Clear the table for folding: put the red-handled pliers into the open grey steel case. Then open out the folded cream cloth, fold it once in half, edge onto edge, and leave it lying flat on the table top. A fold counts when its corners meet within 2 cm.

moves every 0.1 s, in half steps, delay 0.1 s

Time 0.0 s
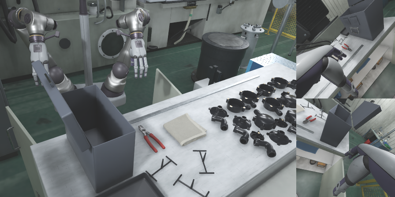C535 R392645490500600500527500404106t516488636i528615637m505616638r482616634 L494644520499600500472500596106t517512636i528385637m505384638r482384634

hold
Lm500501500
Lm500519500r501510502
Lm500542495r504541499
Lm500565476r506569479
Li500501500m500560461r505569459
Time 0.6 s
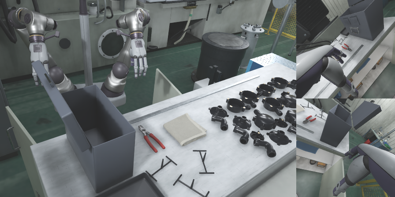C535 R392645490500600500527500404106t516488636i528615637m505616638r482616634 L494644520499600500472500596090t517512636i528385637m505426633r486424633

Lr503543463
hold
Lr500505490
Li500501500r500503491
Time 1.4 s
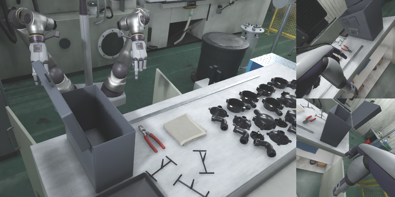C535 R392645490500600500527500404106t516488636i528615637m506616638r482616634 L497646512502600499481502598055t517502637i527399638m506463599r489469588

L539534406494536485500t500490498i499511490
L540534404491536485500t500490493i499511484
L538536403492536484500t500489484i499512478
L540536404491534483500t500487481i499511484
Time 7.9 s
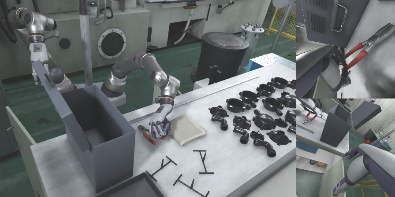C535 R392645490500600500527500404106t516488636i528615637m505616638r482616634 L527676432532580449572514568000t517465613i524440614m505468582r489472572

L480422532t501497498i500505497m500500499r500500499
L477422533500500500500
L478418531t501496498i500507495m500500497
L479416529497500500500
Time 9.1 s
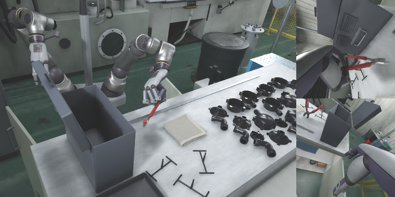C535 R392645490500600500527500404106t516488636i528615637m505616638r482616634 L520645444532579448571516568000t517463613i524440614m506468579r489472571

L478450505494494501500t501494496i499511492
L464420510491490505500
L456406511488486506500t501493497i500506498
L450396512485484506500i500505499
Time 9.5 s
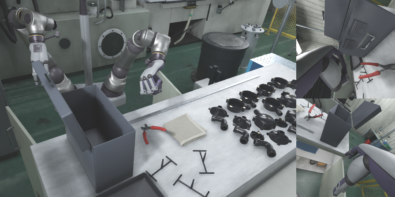C535 R392645490500600500527500404106t516488636i528615637m506616638r482616634 L513629446534577446565522572000t518459611i523448609m505468579r489472571

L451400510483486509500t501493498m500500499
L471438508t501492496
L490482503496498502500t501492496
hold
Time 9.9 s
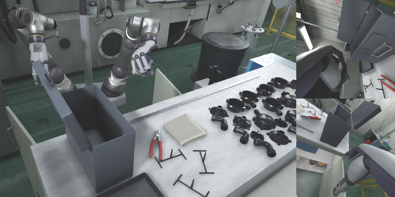C535 R392645490500600500527500404106t516488636i528615637m506616638r482616634 L506615447534574442559531574000t517457612i523448611m505468578r489472571

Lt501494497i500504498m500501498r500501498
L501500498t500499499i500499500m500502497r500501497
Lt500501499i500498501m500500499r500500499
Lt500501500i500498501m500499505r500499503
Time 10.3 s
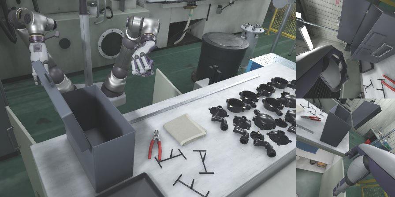C535 R392645490500600500527500404106t516488636i528615637m505616638r482616634 L506615447534574442559531574000t517457612i523446612m506469576r489473569

Lt500501500m500498508r500499505
L506518499501506498500t500503501i500496501m500499509r500499506
L512542497507514495500t500509502i501486502m500498510r500499510
L522572497509524492500t500515502i502482501m500497513r500499512
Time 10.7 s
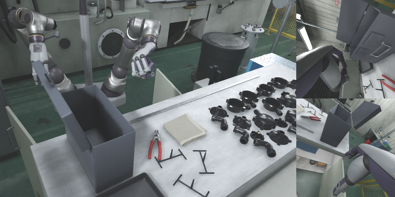C535 R392645490500600500527500404106t516488636i528615637m505616638r482616634 L508619447533574442563528572000t517462613i524441614m505467587r489471576

L527600495510534490500t500514501i502481500m500496512r500498512
L532612498510538490500t500509501i501488500
L529616495507538491500t500504500
L531618499505538491500t500501500i500499500
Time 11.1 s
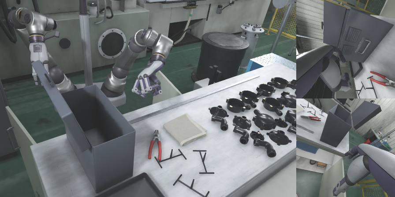C535 R392645490500600500527500404106t516488636i528615637m505616638r482616634 L513642445523576439583519553016t517475615i526422614m505464598r489470588

L530616501503538492500
L529616502503538492500
L529616502501536493500
L524598501498530496500
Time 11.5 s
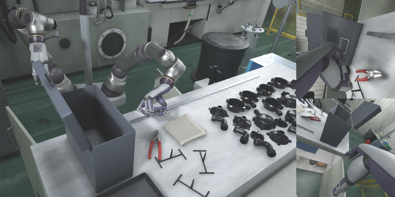C535 R392645490500600500527500404106t516488636i528615637m506616638r482616634 L519668445509575434595513528016t517475615i526422614m506463598r489469588

L517576501500522497500
L509542502500512497500
hold
L502500501
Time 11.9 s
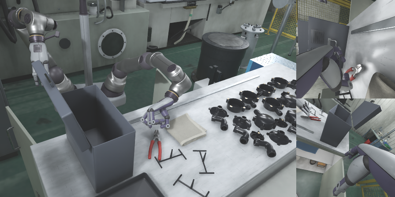C535 R392645490500600500527500404106t516488636i528615637m506616638r482616634 L521678445504574433598511518016t517475615i526422614m506463598r489469588

hold
L500500500500500500500
L501508496
L500518490
L500528487
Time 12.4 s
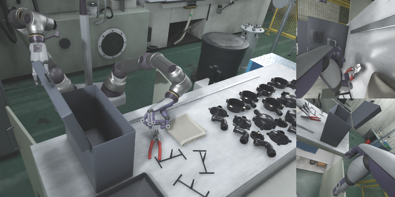C535 R392645490500600500527500404106t516488636i528615637m505616638r482616634 L521680444503574433598511518016t517475615i526422614m506463598r489469588

L500536487
L500538490
L501532496
L501522498502502501500
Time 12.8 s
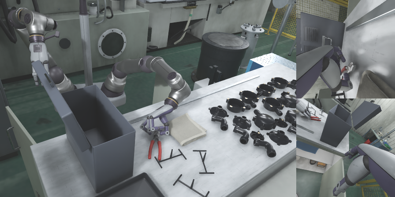C535 R392645490500600500527500404106t516488636i528615637m505616638r482616634 L521688442504574433598511518016t517475615i526422614m506463598r489469588

L500514500
L500508500
L500502500501500498500
hold
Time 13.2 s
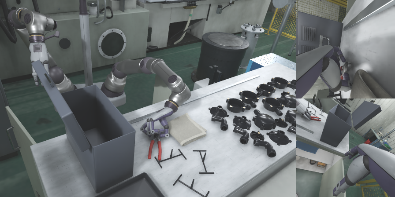C535 R392645490500600500527500404106t516488636i528615637m506616638r482616634 L521690442503575434598511517016t517475615i526422614m506463598r489469588

hold
Lt500499499i500501500
Lt500496498i499505500
hold
Lt500496499i499505500
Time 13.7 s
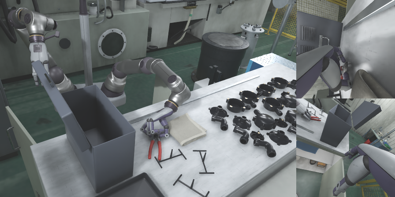C535 R392645490500600500527500404106t516488636i528615637m506616638r482616634 L521690442503575434598511517011t517472613i525426614m505463598r489469588

Lt501500500i499505500
Lt500501500i499505500
Li499505500
Li500505500
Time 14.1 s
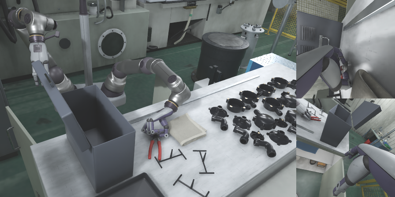C535 R392645490500600500527500404106t516488636i528615637m506616638r482616634 L521690442503575434598511517008t517472613i525432614m506463598r489469588

Li500505500
Li499505500
Lt500499500i500500499
Lt500497499i500501498m500501497r500501497
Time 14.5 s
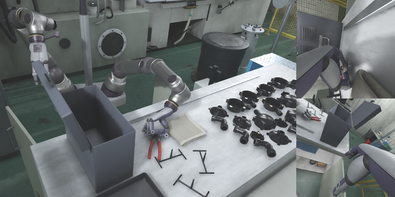C535 R392645490500600500527500404106t516488636i528615637m505616638r482616634 L521690442503575434598511517006t517472613i524437614m506463598r489469588

Lt501496499i500501498m500502495r500502495
Lt501496499i500503498m500502495
Lt500497499i500504498m500502495r500501495
Lm500502495r500501495
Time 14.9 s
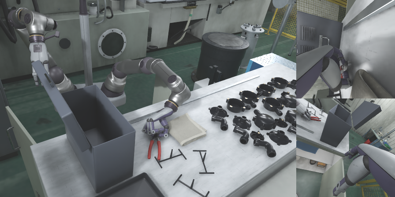C535 R392645490500600500527500404106t516488636i528615637m506616638r482616634 L521690442503575434598511517003t518469613i524435614m505466593r489471583

Li500505498m500502495r500501495
Lt500498499m500502495r500501495
L498500503502496501500m500501495r500501495
L493500505503492502500m500501495r500501495
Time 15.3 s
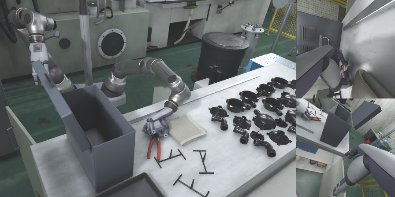C535 R392645490500600500527500404106t516488636i528615637m506616638r482616634 L521690442503575434598511517001t517469613i524435614m505468587r489472577

L487498510506484505500t500497498i500506497m500501495r500500495
L480498515511476509500m500501495r500500496
L478496518513472510500m500500496r500499497
L478496515514470508500m500500497
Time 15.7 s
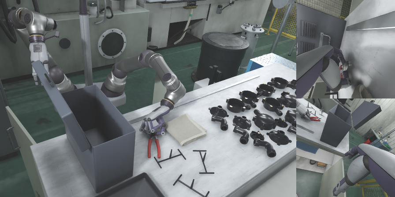C535 R392645490500600500527500404106t516488636i528615637m506616638r482616634 L518690445509580441593515535000t517468613i524436614m506469581r489473571

L476496514515470507500m500499498
L479498511518470506500
L481498508519470508500
L479498507518470506500
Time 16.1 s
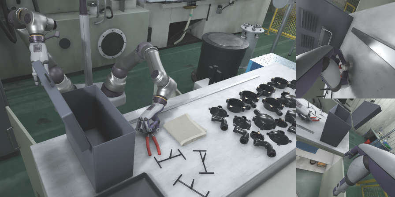C535 R392645490500600500527500404106t516488636i528615637m505616638r482616634 L514690448516588456581514557000t517468613i524436614m505468579r489472571

L479500507518468506500
L481498505515468507500
L479500504514466508500i500504498
L479500504511466509500t501500499i500502499
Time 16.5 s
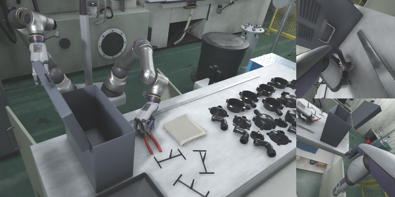C535 R392645490500600500527500404106t516488636i528615637m505616638r482616634 L509690450520594471564509576000t516468613i524437614m506468579r489472571

L480498502508468509500t501501499m500500503r500499501
L480498502508470509500m500500505r500499503
L483500502508474506500m500500505r500500504
L489500501505482504500i500501500m500500504
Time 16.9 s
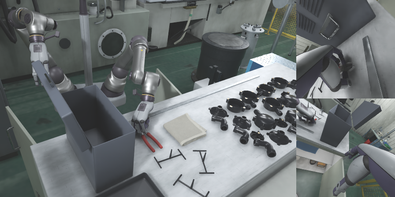C535 R392645490500600500527500404106t516488636i528615637m505616638r482616634 L505690451520596482545507589000t516469613i524437613m505468583r489471573

L494500501503490502500r500500503
hold
Lm500499501
hold
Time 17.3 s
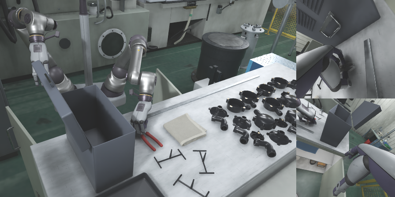C535 R392645490500600500527500404106t516488636i528615637m506616638r482616634 L505690451520597484541507591000t516469613i524437613m505468585r489471576

hold
hold
Lt500501500i500499500m500501499
hold
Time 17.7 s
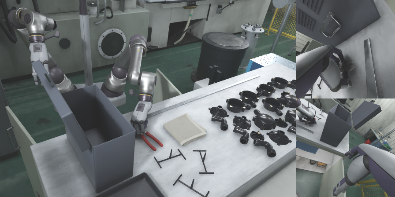C535 R392645490500600500527500404106t516488636i528615637m505616638r482616634 L505690451520597484541507591001t517470613i524437613m505467586r489471576

Lt500502500i500498500
Lt500502501i500497500
Lt500503501i500497500
Lt500502500i500496500m500500502r500500501
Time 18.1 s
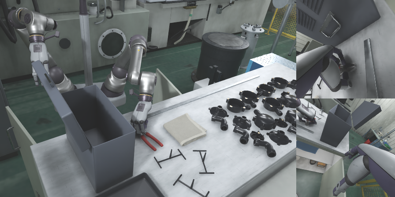C535 R392645490500600500527500404106t516488636i528615637m506616638r482616634 L505690451520597484541506591005t516472613i524434613m505468585r489471576

Lt500499499
L500494500t500497499i500497500m500499503r500500502
L500484500i500497500m500498507r500499506
L504470498m500497509r500499508
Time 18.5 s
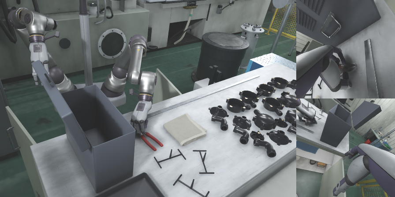C535 R392645490500600500527500404106t516488636i528615637m505616638r482616634 L505689451520597484541507591006t517471613i525430613m506467588r489471579

L508460493498502499500i500498501m500497508r500499508
L521456483495508493500t501500500m500498505r500499505
L537460473490512490500m500499503r500499503
L551472464490516487500m500499502r500499502
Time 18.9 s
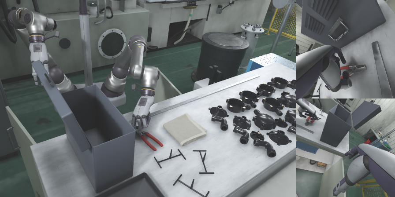C535 R392645490500600500527500404106t516488636i528615637m506616638r482616634 L509680448523595479546508588007t517470613i525428614m505464597r489470586

L558484459488518486500
L556498458487518484500
L554508461486516486500m500500501
L543514468489512489500
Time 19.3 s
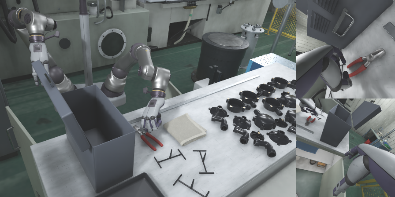C535 R392645490500600500527500404106t516488636i528615637m506616638r482616634 L522678438529590466559511580008t517470613i525428614m506464598r489469588

L529510480493508492500
L517506488497506495500
hold
hold
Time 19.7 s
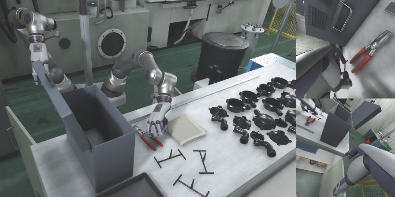C535 R392645490500600500527500404106t516488636i528615637m506616638r482616634 L526680435531587462563511577008t517470613i525428614m506464599r489469588

L502510497
L506522492498498499500
L507532491
L507538491500500500500
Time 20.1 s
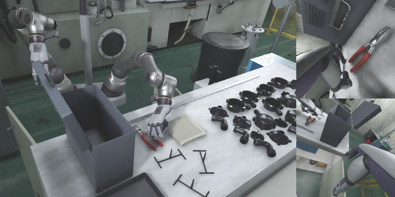C535 R392645490500600500527500404106t516488636i528615637m505616638r482616634 L527684434532587462562511578008t517470613i525428614m505464599r489469588

L505538494502502501500
L501528498502502501500
L500518500502500501500
L500514500502500501500
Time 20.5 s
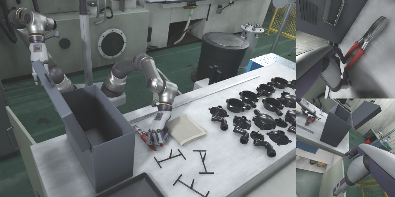C535 R392645490500600500527500404106t516488636i528615637m506616638r482616634 L528690433531587463563511577008t517470613i525428614m505464599r489469588

hold
hold
Lt500495500i500505500
hold
Li500505500
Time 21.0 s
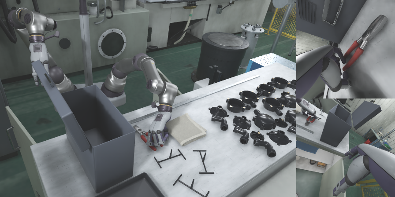C535 R392645490500600500527500404106t516488636i528615637m505616638r482616634 L528691433530588463563511577005t517468613i525431614m505464599r489469588

Lt500498500i500505500
Lt500498500i500505500
Lt500498500i500505500
Lt500497500i500499500
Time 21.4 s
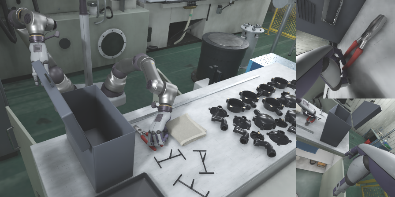C535 R392645490500600500527500404106t516488636i528615637m506616638r482616634 L527691433530588463563511577000t517464613i524437614m505464599r489469588

Lt500497500i500498500
Lt500500499i500502499m500500499
Lt500498498i499505498m500501496r500501497
Lt500496497i499508496m500502495r500502495
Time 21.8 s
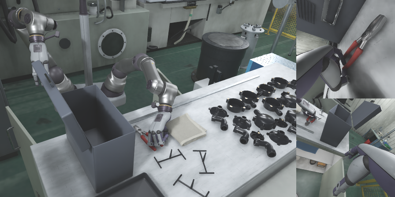C535 R392645490500600500527500404106t516488636i528615637m506616638r482616634 L528691433530588463563511577000t517463612i524437614m506464598r489469588

Lt501496498i500505497m500502495
Lt500498499i500504499m500502495r500501495
Li500503499m500502495r500501495
Lt500499499m500502495r500501495
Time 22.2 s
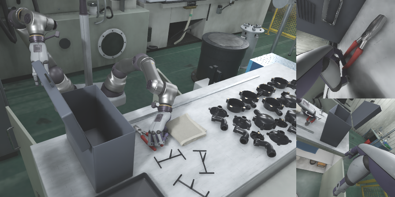C535 R392645490500600500527500404106t516488636i528615637m505616638r482616634 L527691433530588463563511577000t517462613i524438614m506466592r489471582

Lm500502495r500501495
Lm500501495r500500496
L500498500
L500492500498500499500m500500497r500499497
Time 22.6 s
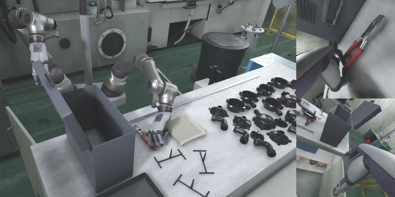C535 R392645490500600500527500404106t516488636i528615637m505616638r482616634 L527691433530588463563511577000t517462613i524438614m506468586r489472576

L497478500
L496460505498498499500
L493444509496498499500
L487432513
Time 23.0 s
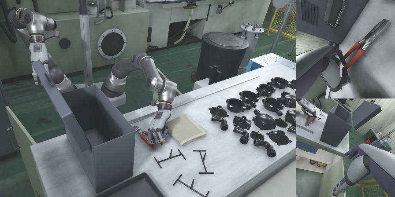C535 R392645490500600500527500404106t516488636i528615637m505616638r482616634 L527685434532587462562511577000t517462613i524438615m506468584r489471573

L484430518t501498498i500505497m500500499
L481428524t501497498m500500497r500500498
L476424527i500506496r500501498
L475422529t501496498m500500497r500501498
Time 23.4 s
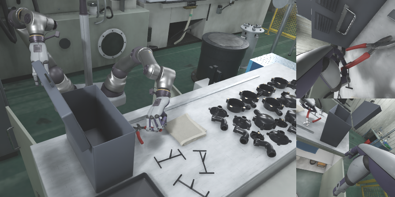C535 R392645490500600500527500404106t516488636i528615637m505616638r482616634 L523669438532586461562512577000t517462613i524437615m505468582r489471572

L475420529497498500500t501496497i499508495m500500498
L476414530493498499500t501495497m500500498r500500499
L479424524
L484440518
